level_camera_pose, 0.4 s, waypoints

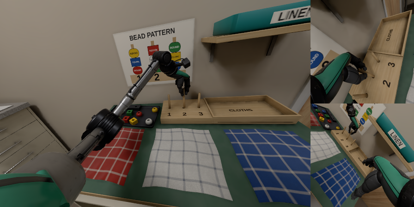R 365 116 150, 4 100 8, -20 -7 98, 96, tips 15 -12 123, 21 106 124, 4 106 125, -13 107 122, -28 104 102. L 117 246 499, 5 100 -2, -76 2 -64, 5, tips 16 -36 125, 24 -55 125, 6 -57 125, -10 -40 63, -21 -40 56. Base. Head 32 17. Camera 381, -7 50 86, 99 14 0
R591529287504600508480493598096t500500500i500500500m500500500r500500500l500500500 L529561375505600498424502436005t500500500i500500500m500500500r500500500l500500500 B500500500 E500500

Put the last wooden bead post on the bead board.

L530561376505600498424502436001t500497500i500501500m501501500
